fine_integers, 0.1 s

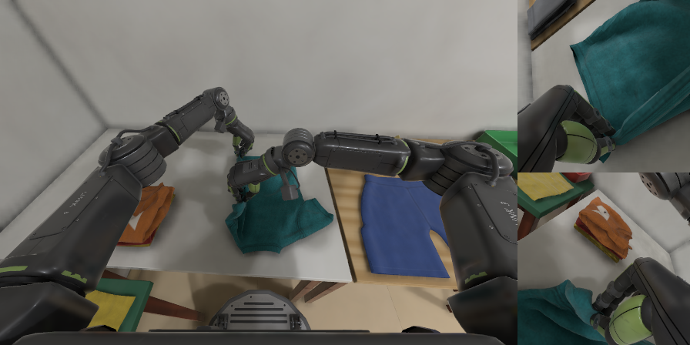R 382 52 872, 1 16 -99, 3 99 16, 0, tips 16 34 123, 21 48 125, 5 46 125, -13 47 122, -28 49 109. L 617 72 822, -2 22 -97, -11 97 22, 0, tips 14 -38 125, 21 -52 126, 3 -51 126, -13 -47 121, -28 -49 109. Base. Camera 102 0 1297, 66 0 -75, 0 -100 0
38221,5241,87177,437,31261,2510,0,1571,3354,12304,2091,4752,12469,535,4570,12483,-1283,4694,12202,-2799,4882,10930,61716,7172,82209,1726,-31079,-3499,0,1407,-3846,12541,2113,-5166,12606,281,-5119,12587,-1274,-4679,12145,-2795,-4851,10915,0,0,0

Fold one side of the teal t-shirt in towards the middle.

38216,3447,86588,-244,31277,2931,0,1925,6626,10816,1855,2776,11408,491,3635,11920,-1282,4686,12201,-2790,4879,10930,61670,6686,82097,1590,-31036,-4051,0,1988,-7870,10388,1879,-2888,11507,472,-4012,12008,-1269,-4744,12114,-2786,-4847,10915,-2,0,0
